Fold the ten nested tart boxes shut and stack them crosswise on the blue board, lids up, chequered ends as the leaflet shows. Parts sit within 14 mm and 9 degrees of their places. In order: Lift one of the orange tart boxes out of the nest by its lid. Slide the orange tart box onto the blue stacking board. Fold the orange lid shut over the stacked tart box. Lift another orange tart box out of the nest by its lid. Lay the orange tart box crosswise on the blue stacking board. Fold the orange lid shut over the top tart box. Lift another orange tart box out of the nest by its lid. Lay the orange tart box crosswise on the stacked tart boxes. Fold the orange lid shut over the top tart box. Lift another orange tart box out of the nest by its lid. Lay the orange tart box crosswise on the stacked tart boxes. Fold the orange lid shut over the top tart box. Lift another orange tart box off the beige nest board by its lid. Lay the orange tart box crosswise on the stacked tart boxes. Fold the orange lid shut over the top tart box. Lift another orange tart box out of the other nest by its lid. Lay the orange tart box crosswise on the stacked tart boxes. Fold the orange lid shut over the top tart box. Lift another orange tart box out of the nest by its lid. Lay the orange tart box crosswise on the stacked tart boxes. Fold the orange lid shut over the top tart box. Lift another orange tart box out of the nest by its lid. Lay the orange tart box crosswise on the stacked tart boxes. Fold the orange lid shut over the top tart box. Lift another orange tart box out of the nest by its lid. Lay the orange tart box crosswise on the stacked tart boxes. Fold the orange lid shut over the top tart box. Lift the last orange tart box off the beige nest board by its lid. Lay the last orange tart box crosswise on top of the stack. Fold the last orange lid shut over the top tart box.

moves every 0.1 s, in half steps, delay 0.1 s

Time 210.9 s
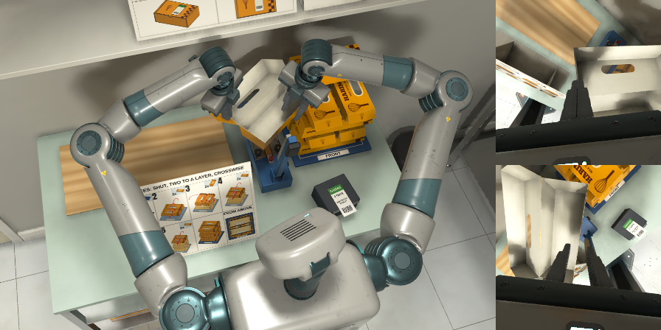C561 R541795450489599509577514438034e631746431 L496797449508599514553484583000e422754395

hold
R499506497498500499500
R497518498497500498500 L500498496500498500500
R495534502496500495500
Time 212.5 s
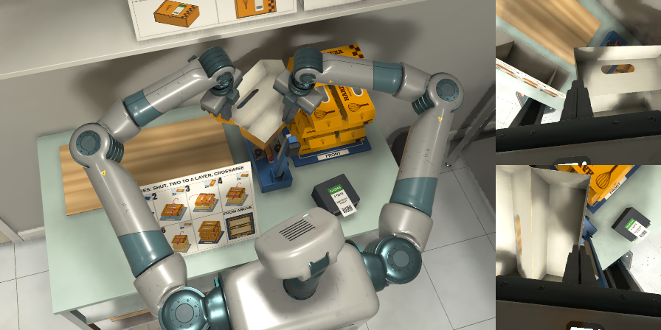C561 R540806451491599506577511438001e629751433 L496798448508599514552484584000e422754395

L499496497500500500522
hold
hold
hold
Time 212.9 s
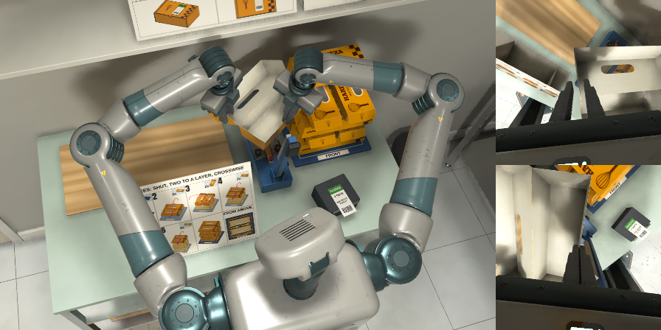C561 R540806451492599506577511437001e628751433 L496797449508599514552484584022e422754395

L496492491
L486476480503500499500
L473478466506500497500
L460498452513502489500
L462526453522504482500
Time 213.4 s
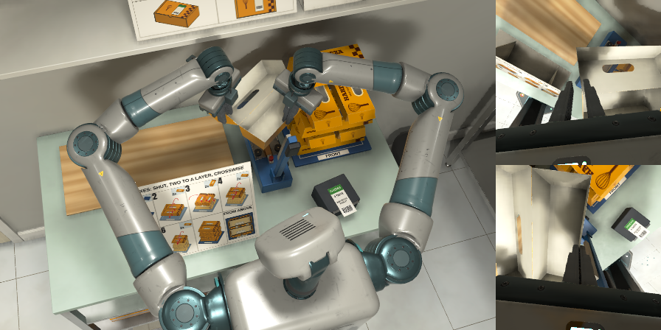C561 R540806452492599506577510437001e628751433 L494795446509598516552482583022e416754391

L474548469529506477500
L489558487534506473500
L500562500536506470500
L507562504538506469500
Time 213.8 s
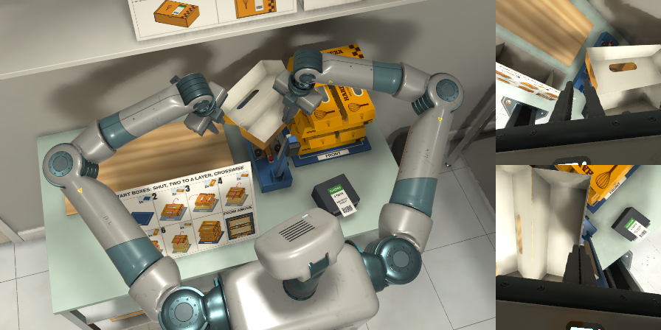C561 R540806451492599506577510437001e628751433 L490802441521593531551463578022e402766382

L507560504538508469500
L508560502538508469500
L506560501538508469500
L512560507539506467500e456608424
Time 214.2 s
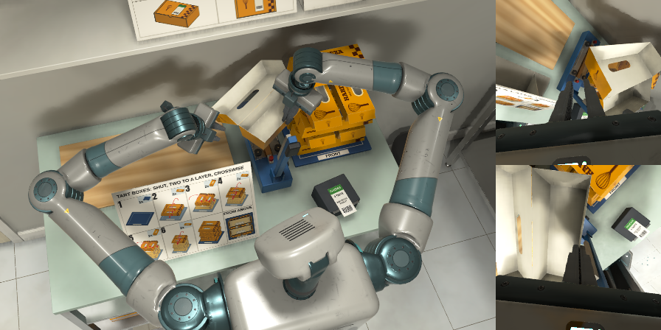C561 R540806451492599506577510437001e628751433 L491813443538579548545439565022e392783370

L524558518541506468500e471612433
L545548535534506473500
L568530559523504483500
L562494574512502491500
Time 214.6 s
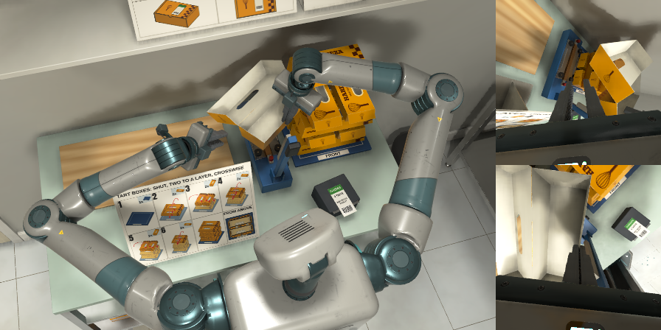C561 R539806451492599506577510437001e628751433 L495822447551561561536421549022e390799364

L522454579
L486414566
L468382544e495420518
L481368517
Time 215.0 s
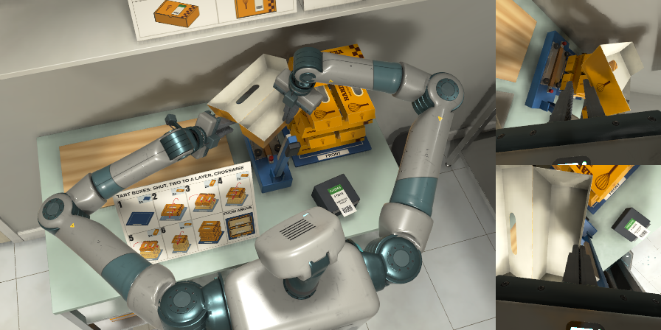C561 R540806452492599507576511436001e628751433 L498815459553557563534418546022e394794370

L508362491
L542378466
L570402445
L579434437
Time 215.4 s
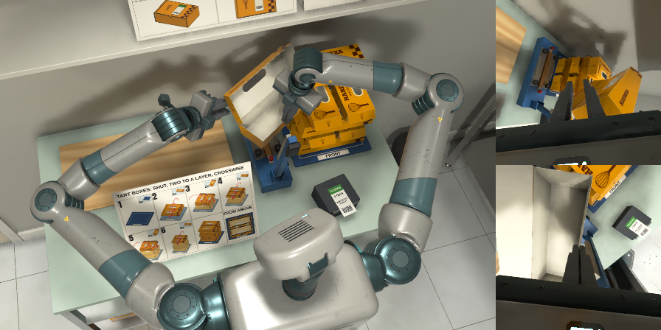C561 R539806451491599507576511436001e629751433 L500795457553557563534418546022e396782375

L571462439e529470535
L552484453e525480525
hold
hold
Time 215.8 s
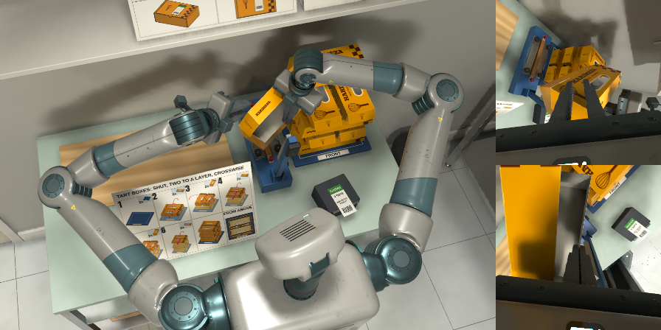C561 R540806451492599506577511437001e628751433 L511788449553557563534418546022e400777380

hold
hold
hold
R498498499 L488492484
R501498503502504501500 L471484474498504499500
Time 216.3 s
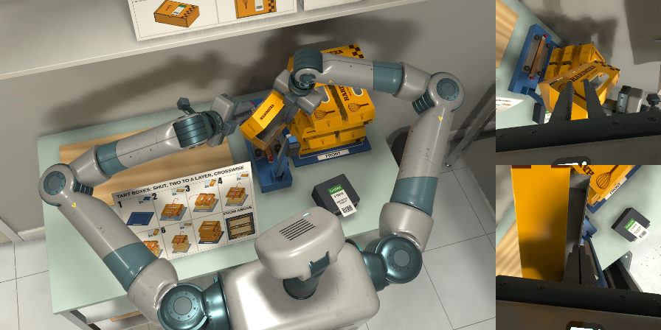C561 R540806451492599506578511438001e629751433 L511789449552557563534418546022e400777380

R514500515502512501500 L441474458
R533504530502522501500 L420466443
R562512549501532503500 L412464427
R587518561502540504500 L419464412
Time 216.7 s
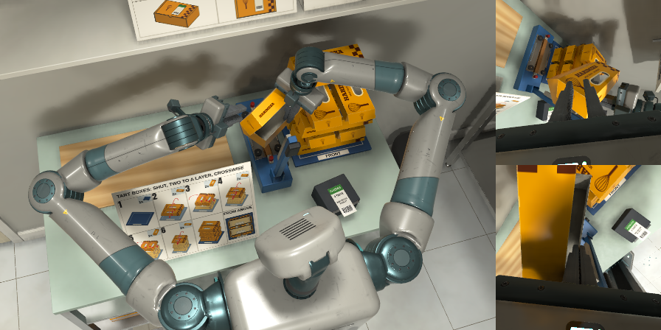C561 R543807455491599508573511433001e632752432 L502785442553557562534418546022e391775369

R611524568502544504500 L433470400500500500500e434480401
R624526566502544501500 L447474394
R629528564503544499500 L462480405
R630528562503542499500 L472486424
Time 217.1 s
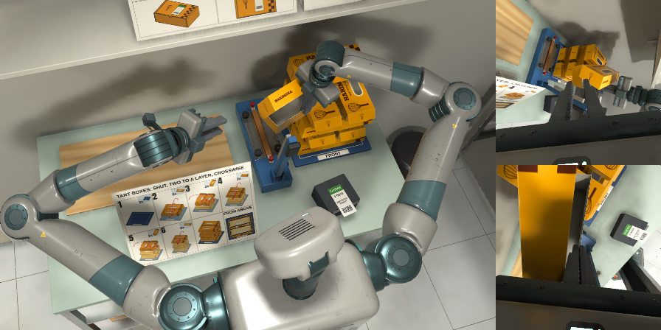C561 R560811466492599510555513418001e645756427 L491780427553557562534418546022e381772354

R627528563503542499500 L483492453
R623528563503540499500e554518466 L491496474
R604524556503534499500
R581518544503526499500 L500498496
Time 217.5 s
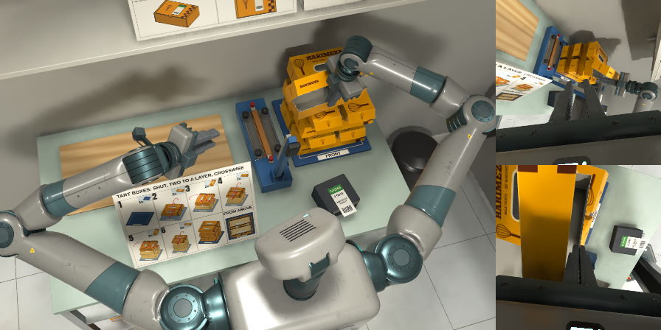C561 R580816476495599513535514407001e655760421 L488779419553557562534418546022e378771349

R550510526503516499500
hold
R508500502501504498500
hold
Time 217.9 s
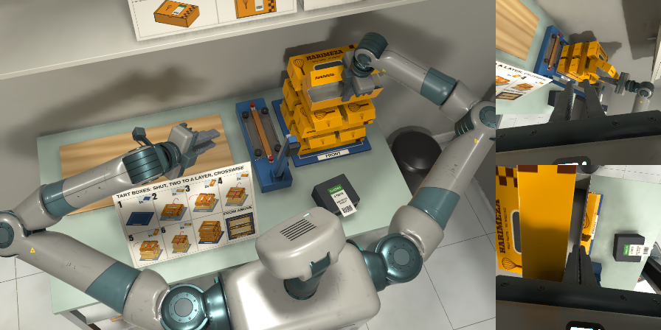C561 R588818481496599514526514405001e657761419 L488779419553558562534418546022e378771349

hold
hold
R497520501
R495540504501498503500
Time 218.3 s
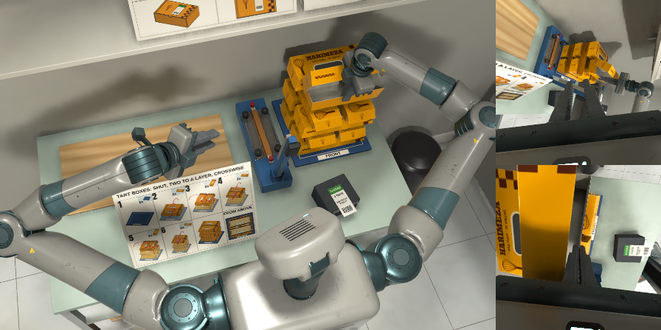C561 R588818481496599514526514404001e657761419 L488779419553558562534418546022e378771349

R494552506
R497548505
R499530502
R499516497500500500513
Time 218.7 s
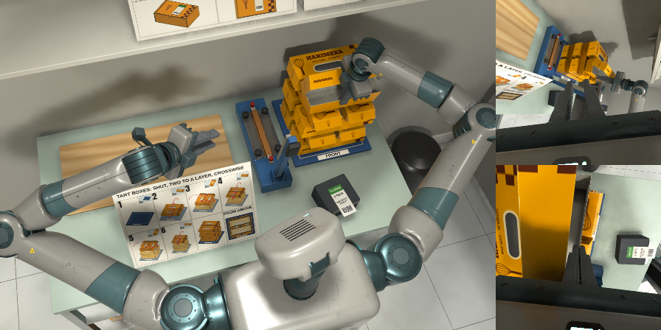C561 R587826482495599514527514405001e657765420 L488779419553558562534418546022e378771349

R499504493
R500502488
R501500489
R500498491501500503500
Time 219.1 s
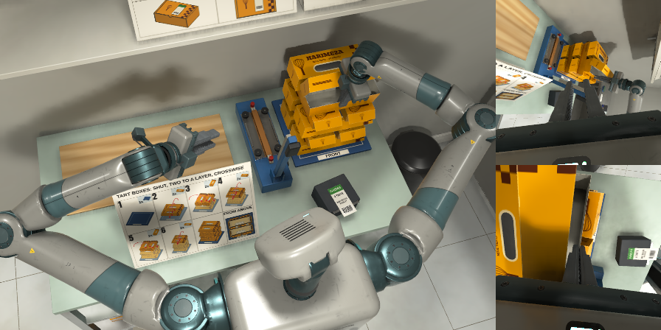C561 R587827482496599514527514405004e657765420 L488779419553557562534418546022e378771349

R501492494507500504500
R500486496516500504500
R503480495528502507500
R501474494536500509500
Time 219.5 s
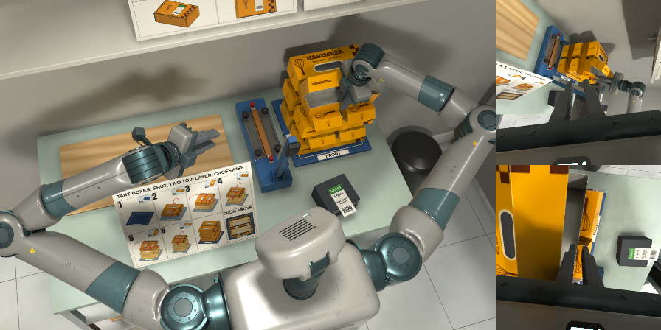C561 R588826481494598519526519406014e661765417 L488779419553558562534418546022e378771349

R505466491541500512500
R506460490546500512500
R512452484548500513500
R516440479548500513500e563506430
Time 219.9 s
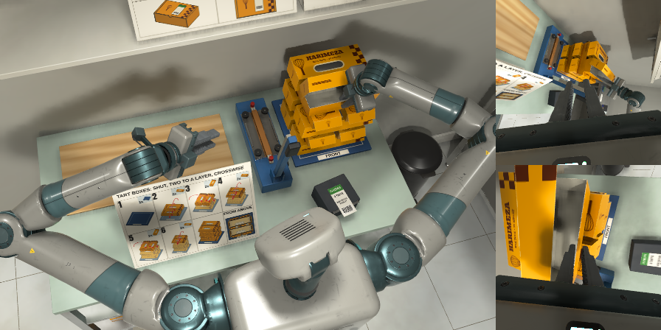C561 R588821480489591541524542413014e670767408 L488779419554557562534418546022e378771349

R518424476543500513500e558496430
R517406478535500511500e544490442
R509388492524500507500
R500380512
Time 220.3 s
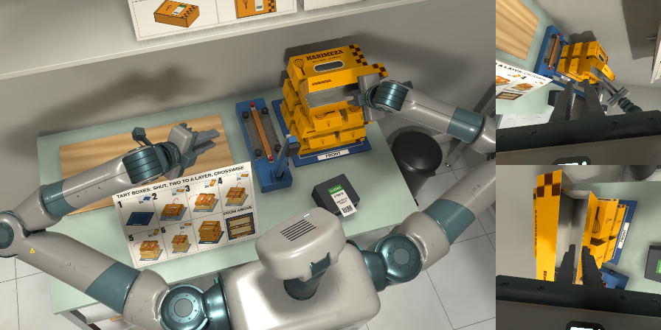C561 R591809477483578561520563425014e679766398 L488779419553558562534418546022e378771349

R485402551
R474434586
R466468612e441476568
R467490619
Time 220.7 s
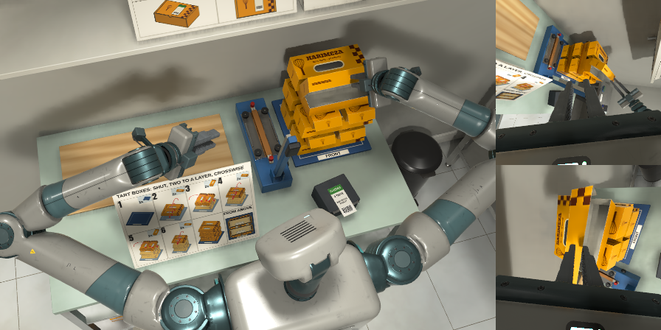C561 R589794486483576563520565427014e672762405 L488779419553558562534418546022e379771349

R471508603
R481520574
R491526527
R504528484
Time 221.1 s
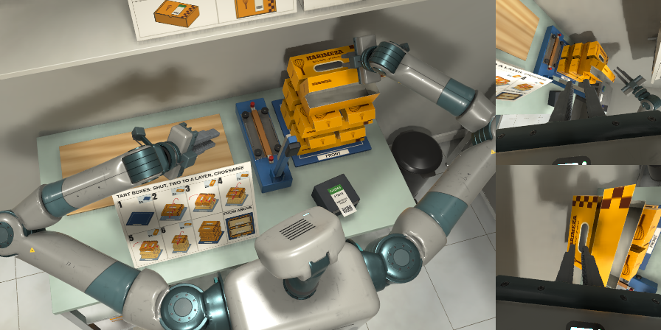C561 R585796502483576563520565427014e665761412 L488779419553558562534418546022e378771349

R512534454
R517538441
R516546440
R514554446
